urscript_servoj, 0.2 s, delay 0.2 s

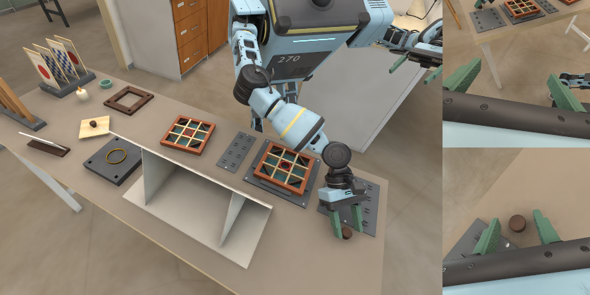R joints 117 15 -102 56 -128 42 58, 804 -121 27, 75 6 -66, 10 -99 2, 54. L joints 9 65 45 134 -61 70 -44, 369 297 199, 36 -78 -52, -93 -32 -17, 110. Torso joints 340. Base. Camera 970 -506 623, -65 12 -75, 17 98 1
servoj([2.0362, 0.2536, -1.7837, 0.9698, -2.2389, 0.7320, 1.0161]) # right
rq_move(129) # right
servoj([0.1599, 1.1398, 0.7918, 2.3471, -1.0601, 1.2279, -0.7660]) # left
rq_move(0) # left
set_torso([0.340])
set_base([0.000, 0.000, 0.0000])

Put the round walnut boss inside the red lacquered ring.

rq_move(222) # right
